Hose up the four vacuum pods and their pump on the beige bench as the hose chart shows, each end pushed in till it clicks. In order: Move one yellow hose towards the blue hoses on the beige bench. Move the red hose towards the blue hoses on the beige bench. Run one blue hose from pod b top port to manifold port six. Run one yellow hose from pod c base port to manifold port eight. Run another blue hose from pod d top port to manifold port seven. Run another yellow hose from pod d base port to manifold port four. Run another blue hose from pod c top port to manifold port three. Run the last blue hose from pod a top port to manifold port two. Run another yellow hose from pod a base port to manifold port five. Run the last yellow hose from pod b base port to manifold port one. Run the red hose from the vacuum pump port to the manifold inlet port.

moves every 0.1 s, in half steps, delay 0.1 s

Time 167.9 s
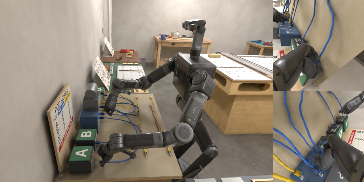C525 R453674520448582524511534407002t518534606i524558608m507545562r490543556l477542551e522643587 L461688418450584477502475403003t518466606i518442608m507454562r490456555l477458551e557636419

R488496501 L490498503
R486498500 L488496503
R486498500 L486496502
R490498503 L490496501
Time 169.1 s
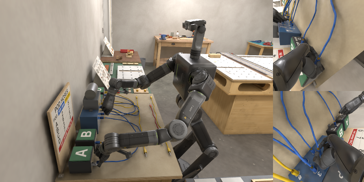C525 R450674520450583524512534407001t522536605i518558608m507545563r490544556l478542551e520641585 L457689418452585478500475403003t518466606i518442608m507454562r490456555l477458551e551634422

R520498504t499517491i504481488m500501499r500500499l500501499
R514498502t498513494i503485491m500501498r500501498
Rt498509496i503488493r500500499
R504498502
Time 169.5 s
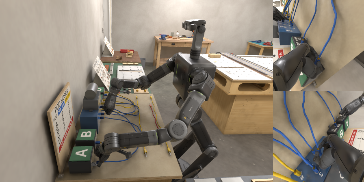C525 R453674520450583524512534407002t522535606i518558608m507546562r490544555l478542550e521642586 L457689418452585478500475403003t518466606i518442608m507454562r490456555l477458551e551634422

Rt499510495i501487492m500499501
hold
hold
hold
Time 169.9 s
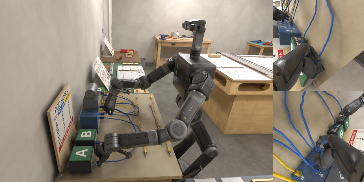C525 R453674520450583524512534407001t518535606i528557608m507545562r490543555l478543550e521642586 L457689418452585478500475403003t518466606i518442608m507454562r490456555l477458551e551634422

R504496502t503511494i494488491r499500501l501499501
R506496505
hold
Ri502489493
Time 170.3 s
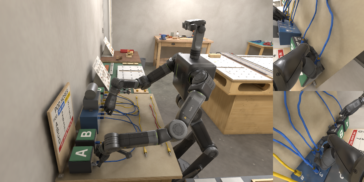C525 R453674521450583524512534407002t519534606i519558608m507545562r490543555l478542550e521642587 L457689418452585478500475403003t518466606i518442608m507454562r490456555l477458551e551634422

hold
hold
hold
hold
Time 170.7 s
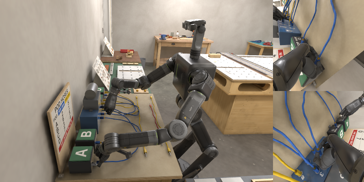C525 R454674521450583524512534407002t521534606i519558608m507545562r489543556l478542551e521642587 L457689418452585478500475403003t518466606i518442608m507454562r490456555l477458551e551634422

R502496502500492504500
R502496500497484510500
R502496502497480512500
R500496502497480512500
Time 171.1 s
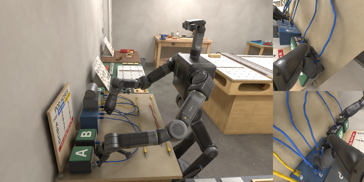C525 R453673520447582521515534407002t521534606i519558608m507545562r489543556l478542551e522643588 L457689418452585478500475403003t518466606i518442608m507454562r490456555l477458551e551634422

R500496502499486508500
Rt499511495
hold
hold
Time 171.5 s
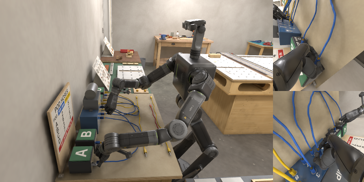C525 R453673520440579515522534409002t521534606i519558608m507545562r489543556l478542551e522644590 L457689418452585478500475403003t518466606i518442608m507454562r490456555l477458551e551634422

R502498504500500498500
R500498504500498498500
R494496501
R490496501
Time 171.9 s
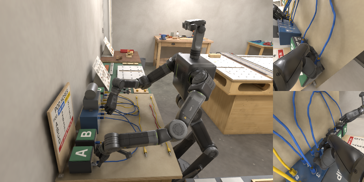C525 R453673520441579515523534409002t520534606i519558608m507545562r489543556l478542551e522643590 L457689418452585478500475403003t518466606i518442608m507454562r490456555l477458551e551634422

R486496500
R486498500
hold
R498498502
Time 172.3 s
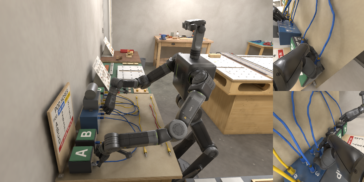C525 R450673520441580515524534409002t520534606i519558608m507545562r489543556l478542551e521642589 L457689418452585478500475403003t518466606i518442608m507454562r490456555l477458551e551634422

hold
hold
hold
R494498503 L494496501
R486498502 L486496500500502502500
